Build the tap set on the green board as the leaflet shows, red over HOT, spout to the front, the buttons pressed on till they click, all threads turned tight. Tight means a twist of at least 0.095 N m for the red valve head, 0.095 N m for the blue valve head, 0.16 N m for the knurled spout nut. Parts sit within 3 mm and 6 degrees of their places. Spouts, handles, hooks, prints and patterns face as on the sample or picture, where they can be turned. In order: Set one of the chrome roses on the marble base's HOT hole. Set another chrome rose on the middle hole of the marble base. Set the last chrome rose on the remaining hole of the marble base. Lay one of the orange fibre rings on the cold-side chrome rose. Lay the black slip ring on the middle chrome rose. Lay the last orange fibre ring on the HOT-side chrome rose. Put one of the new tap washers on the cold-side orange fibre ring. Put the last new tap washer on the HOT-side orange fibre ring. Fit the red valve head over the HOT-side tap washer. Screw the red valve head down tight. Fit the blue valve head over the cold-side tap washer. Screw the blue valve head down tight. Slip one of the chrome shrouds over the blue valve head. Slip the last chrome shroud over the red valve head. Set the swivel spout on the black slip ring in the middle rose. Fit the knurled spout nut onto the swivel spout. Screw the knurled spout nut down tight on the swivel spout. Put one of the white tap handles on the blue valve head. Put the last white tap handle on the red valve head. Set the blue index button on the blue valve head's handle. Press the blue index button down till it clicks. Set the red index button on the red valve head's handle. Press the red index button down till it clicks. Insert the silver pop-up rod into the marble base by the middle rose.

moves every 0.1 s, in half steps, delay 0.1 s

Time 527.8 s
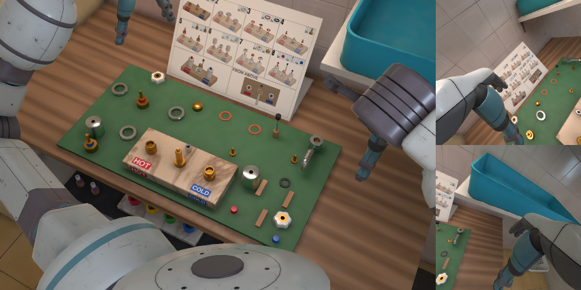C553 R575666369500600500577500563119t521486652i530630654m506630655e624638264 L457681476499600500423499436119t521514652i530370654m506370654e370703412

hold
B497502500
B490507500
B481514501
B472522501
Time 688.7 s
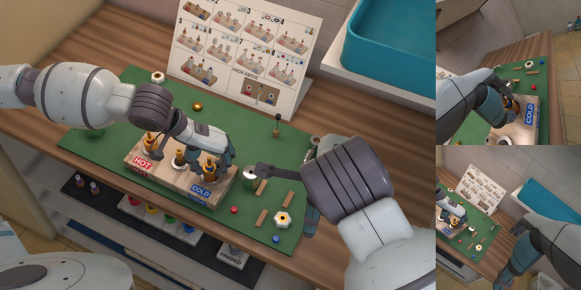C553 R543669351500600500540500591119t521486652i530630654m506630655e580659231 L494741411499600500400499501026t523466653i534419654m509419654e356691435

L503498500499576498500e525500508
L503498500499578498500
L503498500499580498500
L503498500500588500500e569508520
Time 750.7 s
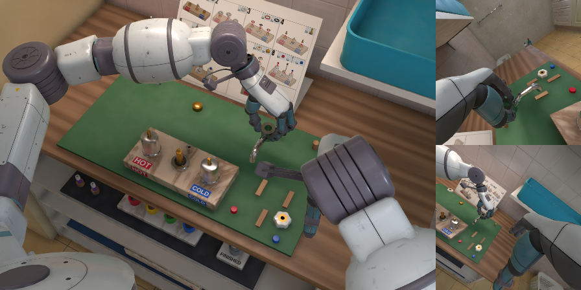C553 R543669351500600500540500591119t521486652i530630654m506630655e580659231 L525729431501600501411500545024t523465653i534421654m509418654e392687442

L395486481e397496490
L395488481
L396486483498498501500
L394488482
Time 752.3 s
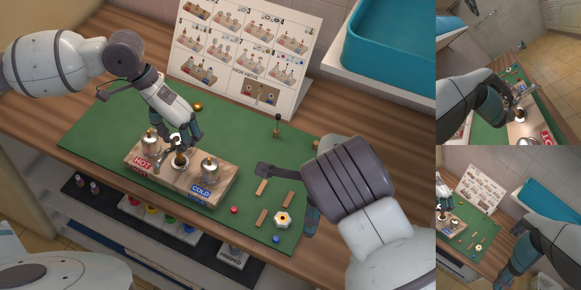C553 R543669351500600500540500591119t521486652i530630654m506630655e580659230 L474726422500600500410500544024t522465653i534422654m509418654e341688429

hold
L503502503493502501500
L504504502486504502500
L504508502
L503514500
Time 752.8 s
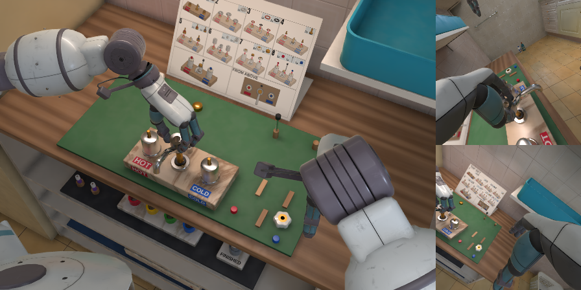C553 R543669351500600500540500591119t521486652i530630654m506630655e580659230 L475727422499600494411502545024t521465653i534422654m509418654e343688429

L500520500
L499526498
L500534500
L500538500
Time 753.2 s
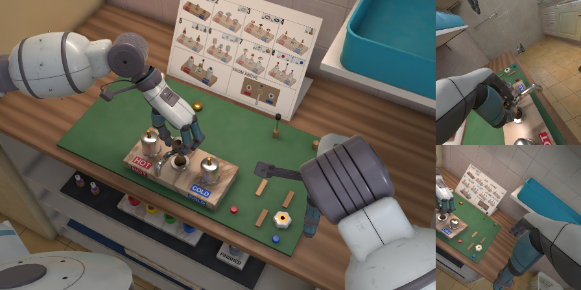C553 R543669351500600500540500591119t521486652i530630654m506630655e580659230 L475731422499600494411502545024t521465653i534422654m509418654e342689429

L500534500
L500528500t503468489
L501518502
L500512500
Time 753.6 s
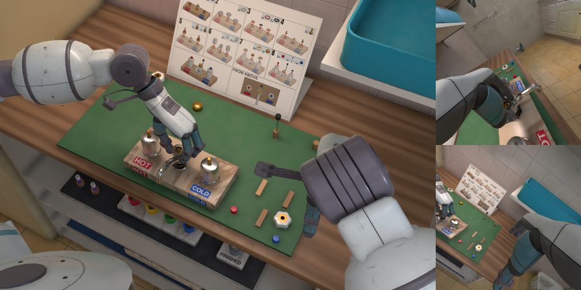C553 R543669351500600500540500591119t521486652i530630654m506630655e580659230 L475738422499600494411502545024t522465653i534422654m509418654e342691429

L500506500
hold
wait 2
Lt502476492i498512496m499513495
L500498500t501492498i499504499m500505499
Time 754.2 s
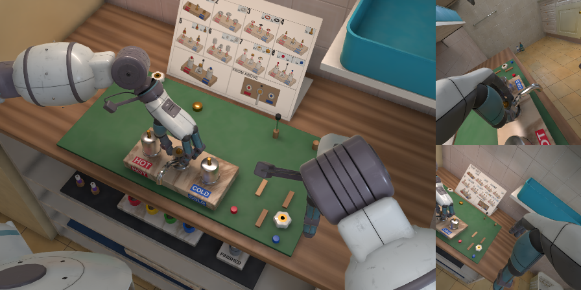C553 R543669351500600500540500591119t521486652i530630654m506630655e580659230 L475739422499600494411502545025t522465653i534422654m509418654e342691429

Lt500501500i500499500m501500500
L500496500m500499500
L500494500i500499500m500499500
L500492500t500500499i500499500m500499500
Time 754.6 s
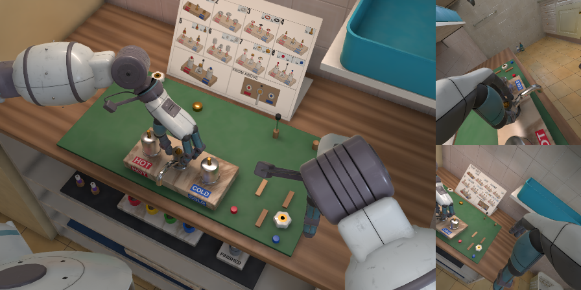C553 R543669351500600500540500591119t521486652i530630654m506630655e580659230 L475739422499600494411502545029t522468653i535420655m509417655e342691429

L500482500t500502500i500497500m500497500
L501472504500498500500t500506500i499492500m500493500e498490501
L503462516500492500500t499507500i499491499m500493499e501484502
L506458535500482500500t500505500i499494500m500496500
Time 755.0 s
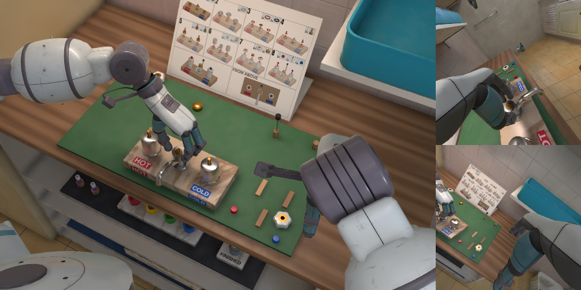C553 R543669351500600500540500591119t521486652i530630654m506630655e580659231 L475733423499600494410502543040t522472653i534413655m509411655e342689429

L512474563503474500500t500501500i500498500
L516496591503468500500m500501500
L518512602503464500500
L518520605504464502500
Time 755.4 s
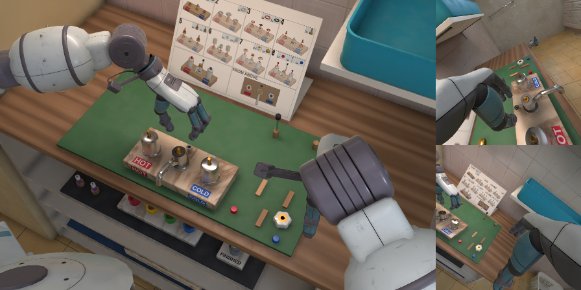C553 R543669351500600500540500591119t521486652i530630654m506630655e580659231 L478731440500600495402501522043t522474653i534411655m509410654e343688430

L518522605506464500500
L518520605506464500500
L517520604506464500500
L517522601506464500500e525500511
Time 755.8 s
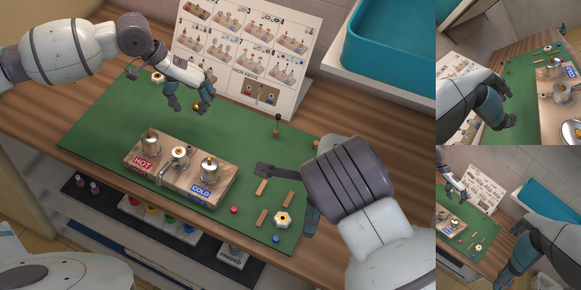C553 R543669351500600500540500591119t521486652i530630654m506630655e580659231 L482735462500600497400500496043t522474653i534411655m509410654e348689432

L517524588506468500500e525496511
L514526569506476500500
L508526540504486499500
L501524517
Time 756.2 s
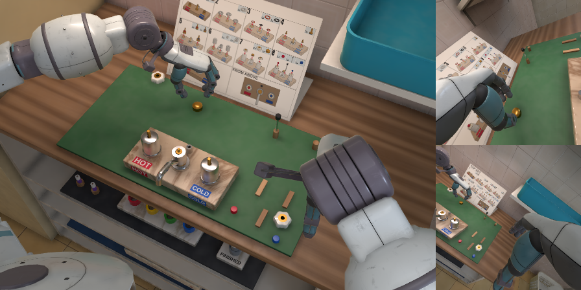C553 R543669351500600500540500591119t521486652i530630654m506630655e580659231 L485740477500600499402500479043t522474653i534411655m509410654e353689434

L500516503
hold
hold
hold
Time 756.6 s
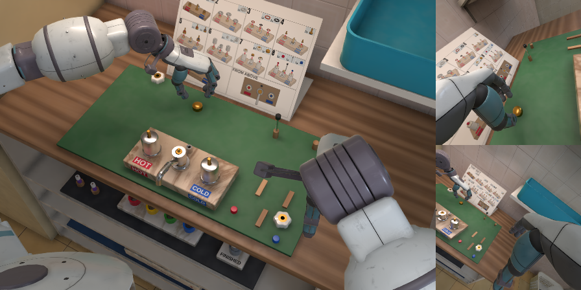C553 R543669351500600500540500591119t521486652i530630654m506630655e580659231 L485742477500600500402500478043t522474653i534411655m509410654e353690434

L502510499t500497500i500503500m500503500
L500520497i500502500m500501500
L502526496501500502500t501487498i499507499m500506499
L503524497t500499500i500502500m500502500
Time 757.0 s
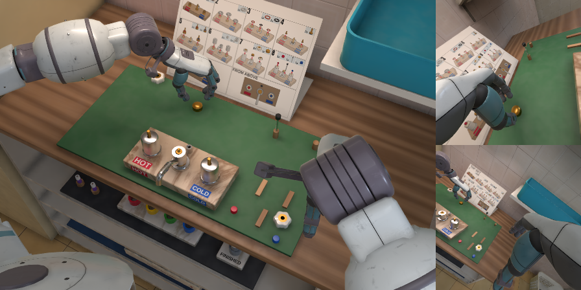C553 R543669351500600500540500591119t521486652i530630654m506630655e580659231 L485746477500600500402500478036t522469653i534413654m509413654e353691434

L503524497t500496500i500503500m500503500
L500526500t500489498i499507499m500507499
L500528500t499503500i500499500m500500501
L500528500t499505501
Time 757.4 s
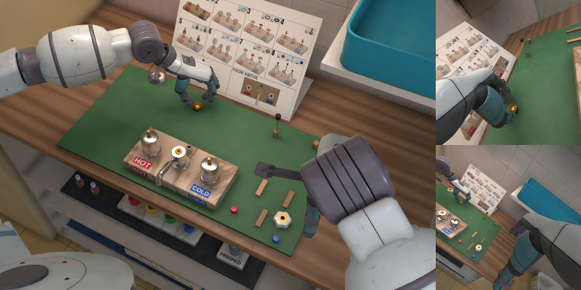C553 R543669351500600500540500591119t521486652i530630654m506630655e580659231 L485751477500600501402500479021t522461651i533419654m509419654e353692434

L500522500m500496501
L500514500t500504501m500498500
L500506500
hold
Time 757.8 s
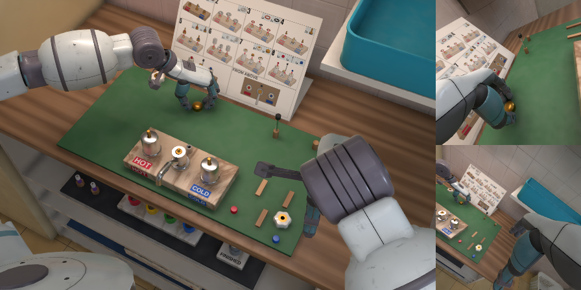C553 R543669351500600500540500591119t521486652i530630654m506630655e580659231 L485754477500600501402500479034t521469653i533415654m509414655e353693434

hold
Lt500498500i500501500m500502500
Lt500495500i500504500m500505500
Lm500505500
Lt500495500i500504500m500505500
Lt501500500i500504500m500505500
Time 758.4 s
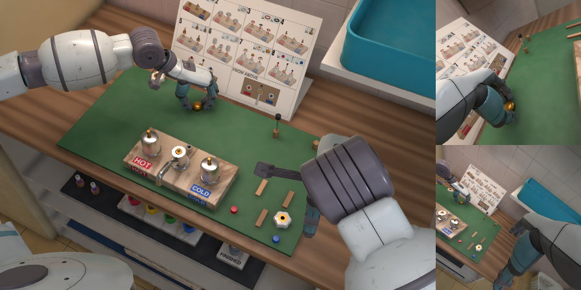C553 R543669351500600500540500591119t521486652i530630654m506630655e580659231 L485754477500600501402500479027t521466653i533418654m509419655e353693434

Lt500501500i500504500m500505500
Li500504500m500501500
Li500504500
Li500504500
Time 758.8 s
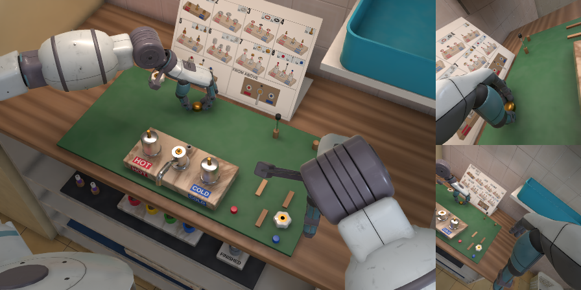C553 R543669351500600500540500591119t521486652i530630654m506630655e580659231 L485754477500600501402500479025t521468653i534422655m509422655e353693434

Lt501495499i500501500m500503499
Lt501490498i499502499m500505498
hold
Lt501492498
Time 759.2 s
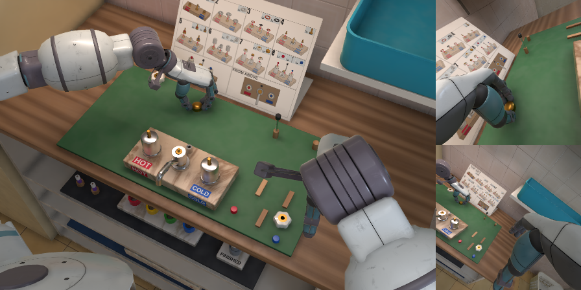C553 R543669351500600500540500591119t521486652i530630654m506630655e580659231 L485754477500600501402500479023t521466653i533423655m509423654e353693434

Lt501491498i500503499
L500498500t501490498i500504499m499505499
L500488500
L500472497
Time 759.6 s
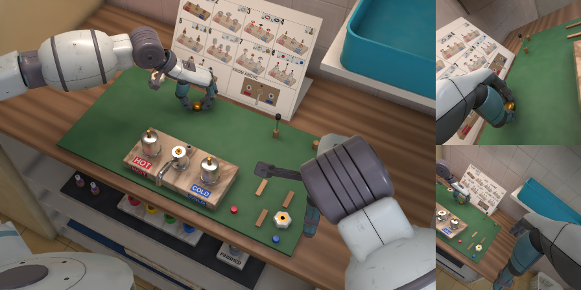C553 R543669351500600500540500591119t521486652i530630654m506630655e580659231 L485754477500600501402500479022t522465653i534423654m509423655e353693434

L497454487i499505499m500505498
L494442471t500490498e485482494
L488442442i499505498e473478489
L483448415t500488497i499506498m500506497
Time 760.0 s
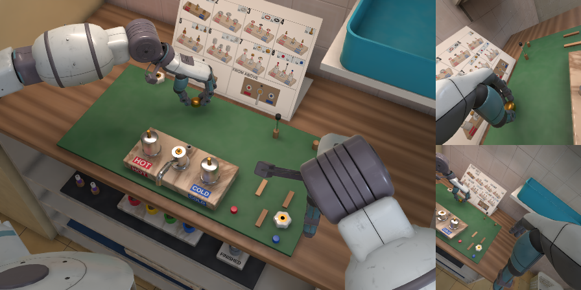C553 R543669351500600500540500591119t521486652i530630654m506630655e580659231 L484743470500600501402500478021t521465653i534423655m509423655e349690433

L482458400t501487497
L482462398
L481466396
L479466397i499506498
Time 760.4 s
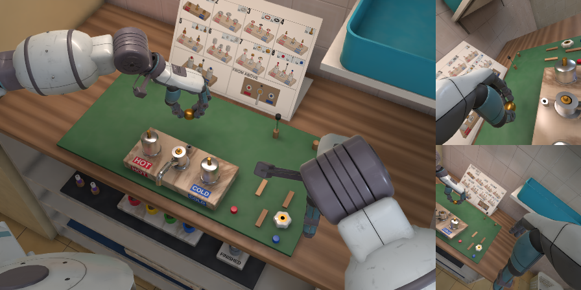C553 R543669351500600500540500591119t521486652i530630654m506630655e580659231 L480735449500600501402500478021t521465653i534423654m509424654e341689429

L481468396
L480468399
L482476410
L486486428
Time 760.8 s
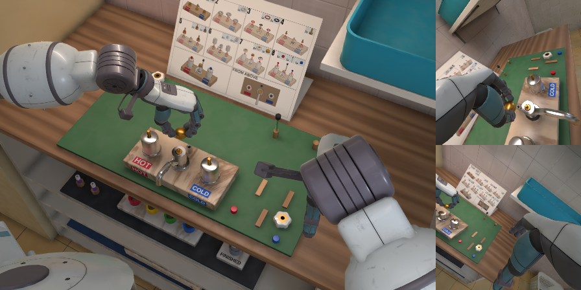C553 R543669351500600500540500591119t521486652i530630654m506630655e580659231 L475728428500600502402501478021t521465653i534423654m509424654e336688426

L492504457
L497516481
L500514497
L500504500498502501500
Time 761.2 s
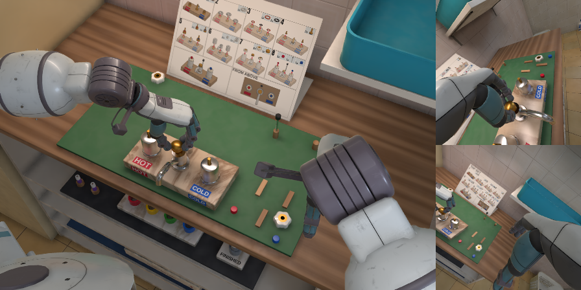C553 R543669351500600500540500591119t521486652i530630654m506630655e580659231 L474730423500600501402500478021t521465653i534423654m509424654e335688425

hold
hold
L504502502
L508504501
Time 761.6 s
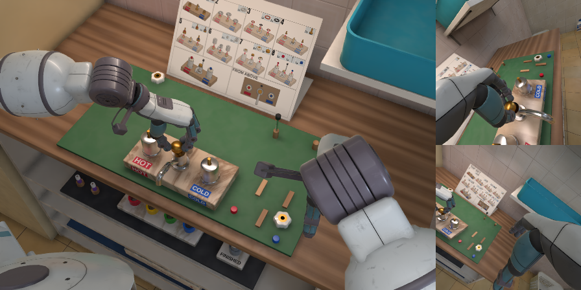C553 R543669351500600500540500591119t521486652i530630654m506630655e580659231 L475730423500600501402500479021t521465653i534423654m509424654e335688425

L507508502
L503510500
L500510500
L500512500
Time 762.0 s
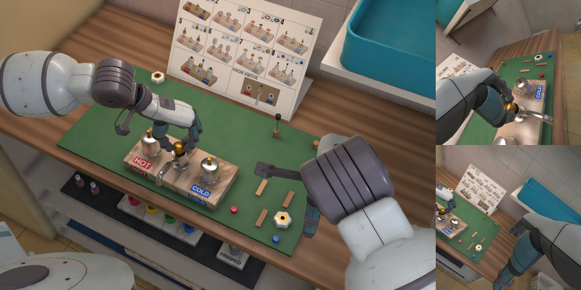C553 R543669350500600500540500591119t521486652i530630654m506630655e580659231 L475731423500600501402500479021t521465653i534423654m509424654e336688426

hold
L501504502
hold
hold
L501500502
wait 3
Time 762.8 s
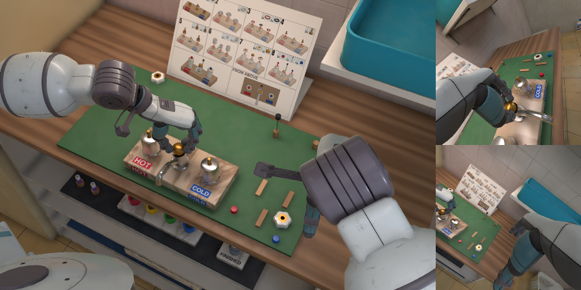C553 R543669351500600500540500591119t521486652i530630654m506630655e580659231 L475732422499600500402500479021t521465653i534424654m509424654e336689426

L501502502500510500500t502483495i499507498m500506498
L501504502500522500500t502478493i498509497m499509497
L501504502500540500500t502477493i498510497
L503504500500558500500t502476493i498511497m499510497
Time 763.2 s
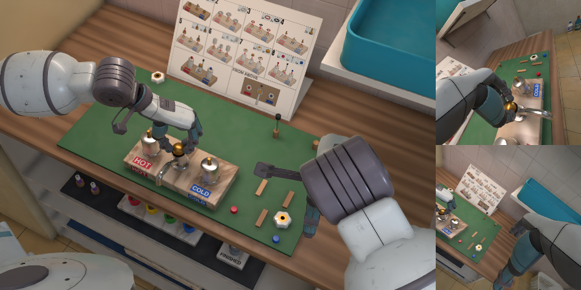C553 R543669350500600500540500591119t521486652i530630654m506630655e580659231 L475732422499600501400499495020t522465653i534424654m508425654e336689426

L503504500500572500500
L503504500499578498500
L503504500500584500500
L503504500500592500500e567500533
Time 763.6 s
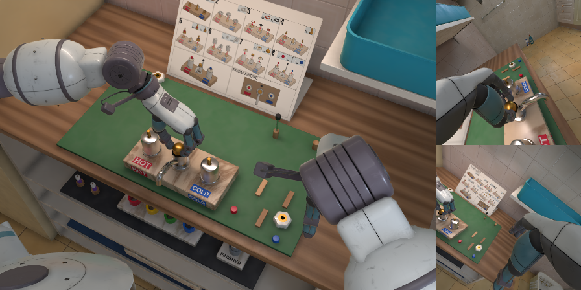C553 R543669351500600500540500591119t521486652i530630654m506630655e580659231 L475732422500600501412500547019t522465653i534424654m508426654e343690429

L503504497500600500500
L503504497500606500500
L503504497500610503500e614504540
L503504497500612503500
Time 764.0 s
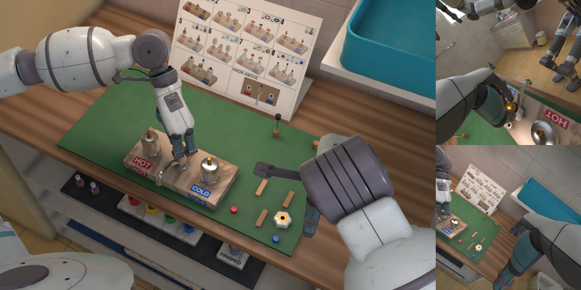C553 R543669351500600500540500591119t521486652i530630654m506630655e580660231 L475732422502600500468500595019t522465653i534424654m508426654e361690437

L503504497501608502500e608500526
L502504499501592502500t500476493m500508497
L502504499503572503500
L502504499503540503500
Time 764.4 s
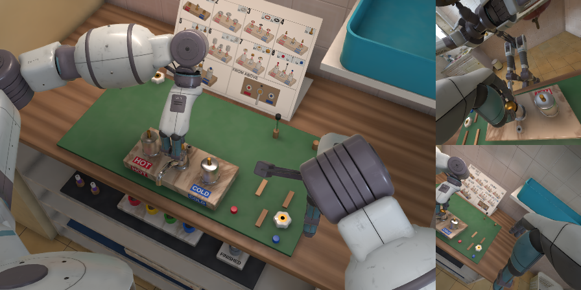C553 R543669350500600500540500591119t521486652i530630654m506630655e580659231 L475732422502600499533500594019t522465653i534424654m508426654e379691441

hold
hold
hold
L500500500500500500500
hold
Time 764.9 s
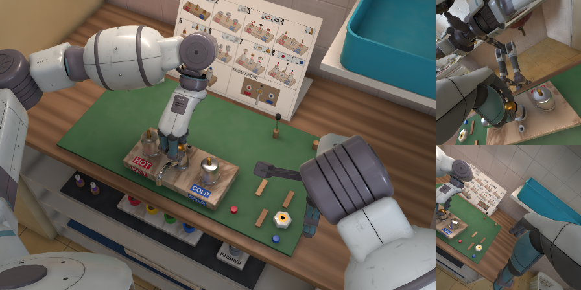C553 R543669351500600500540500591119t521486652i530630654m506630655e580659231 L475732422501600499538500592019t522464653i534424654m508426654e381691441

hold
Lt499477493i498512496
L500500500
hold
hold
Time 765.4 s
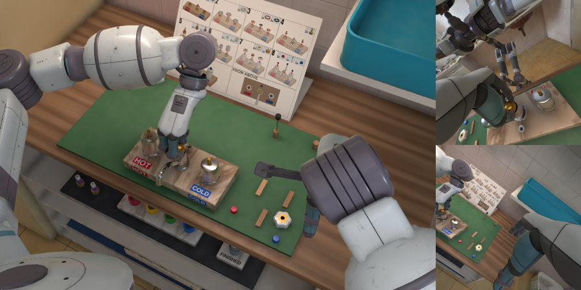C553 R543669351500600500540500591119t521486652i530630654m506630655e580659231 L475732422501600499538500592019t521464653i534424654m508425654e381691441

hold
R491506505t500501500i500499500m500499500 L502502499t500479494i498510497m500508497
R479514512502498499500t500504501i500496501m500496500 L502504499t500491498i499505499m500504499
R463524521503488495500t500507501i500493501m500492500 L503504500500498500500t500500499i500499500m500499500
R449532527508478488500t500509501i500491501m500490500 L503504500500496500500t500501500
